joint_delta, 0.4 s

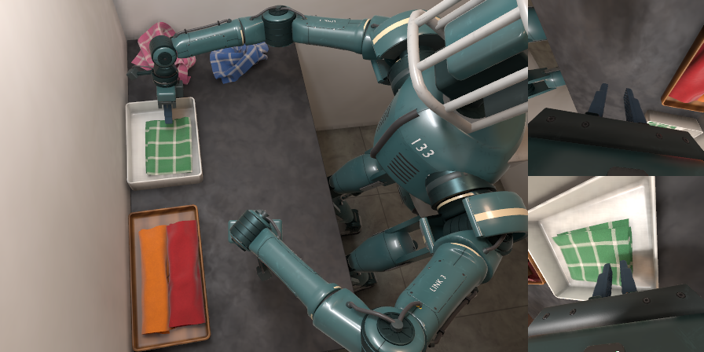R joints 71 34 -68 45 88 -78 6, 624 -295 55, 10 30 -95, 2 -95 -30, 15. L joints 115 33 -126 102 -54 59 132, 425 104 143, -16 -26 -95, 98 -16 -12, 30. Torso joints 325. Camera 511 372 1063, -12 -40 -91, -99 15 6

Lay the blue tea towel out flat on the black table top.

R516522493553480480540502
